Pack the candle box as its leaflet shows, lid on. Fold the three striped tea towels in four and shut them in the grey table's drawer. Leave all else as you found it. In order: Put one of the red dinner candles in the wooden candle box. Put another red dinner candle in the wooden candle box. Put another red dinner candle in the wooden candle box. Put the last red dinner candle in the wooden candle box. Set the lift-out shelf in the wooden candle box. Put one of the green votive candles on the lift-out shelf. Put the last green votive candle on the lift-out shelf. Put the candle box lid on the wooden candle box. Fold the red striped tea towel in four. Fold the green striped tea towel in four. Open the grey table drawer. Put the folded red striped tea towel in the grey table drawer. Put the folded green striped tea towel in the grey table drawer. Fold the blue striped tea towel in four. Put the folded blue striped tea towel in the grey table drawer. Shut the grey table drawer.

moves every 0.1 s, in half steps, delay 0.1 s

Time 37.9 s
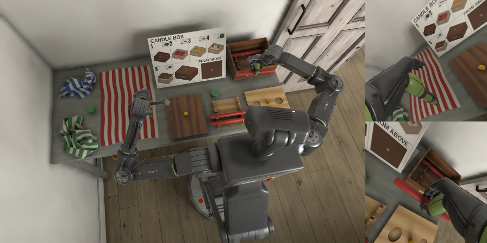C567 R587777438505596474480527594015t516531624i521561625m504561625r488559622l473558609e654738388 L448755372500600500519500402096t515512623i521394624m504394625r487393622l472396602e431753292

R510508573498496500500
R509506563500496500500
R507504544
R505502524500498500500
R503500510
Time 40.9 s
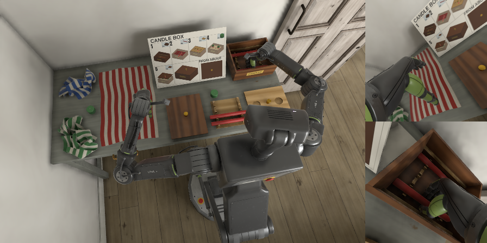C567 R589804457506596471473529592026t515526625i521567625m504567625r488568622l472569610e645748391 L448755372500600500519500402096t515512623i521394624m504394625r487393622l472396602e431753292

R502478498
R502458500
R502440500
R502426500
R500416500r500500499
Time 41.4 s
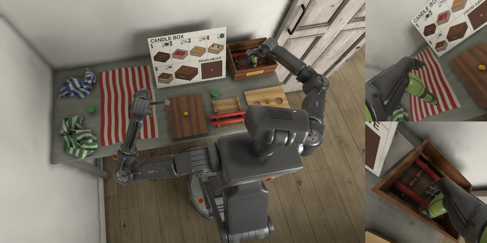C567 R589791457506596471473529592026t515526624i521567625m504567625r487568622l472570609e646743392 L448755372500600500519500402096t515512623i521394624m504394625r487393622l472396602e431753292

R497418494
R494428487
R488450467500502500500
R480470448
R472484433502504500500
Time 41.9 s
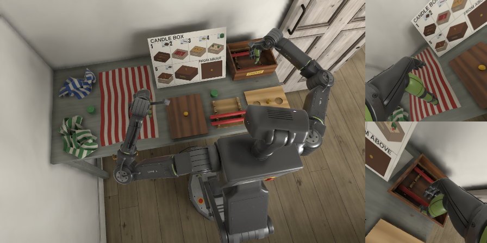C567 R586775450506596472474529592026t515526624i521567625m504567625r487568621l472570609e647736392 L448755372500600500519500402096t515512623i521394624m504394625r487393622l472396602e431753292

R469494425
R467500421500504500500e509510495
R467500421500504500500e504510498
R467498421502504500500e498506500
R467496421502504500500
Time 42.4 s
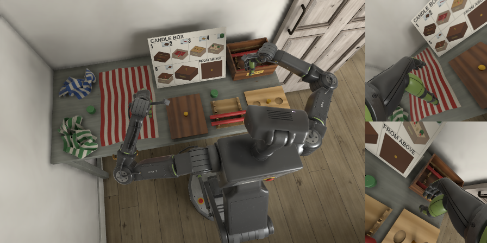C567 R577774429505596474478526594026t515526624i521567625m504567625r487568621l472570609e650737390 L448755372500600500519500402096t515512623i521394624m504394625r487393622l472396602e431753292

R467500421
R467500421500502500500i500501500m500501500
R467500423502504500500
R467504425502504500500
R468514427
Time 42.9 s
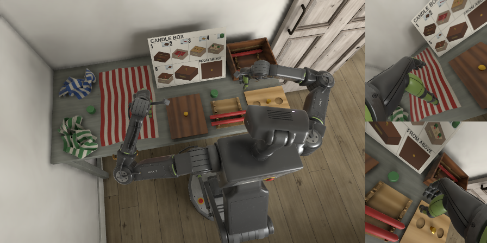C567 R567775408504597476482524595027t515526624i521568625m504568625r487568621l472570609e646738393 L448755372500600500519500402096t515512623i521394624m504394625r487393622l472396602e431753292

R464524430
R462532434e457504515
R463536436e455496515
R465538438
R467542439
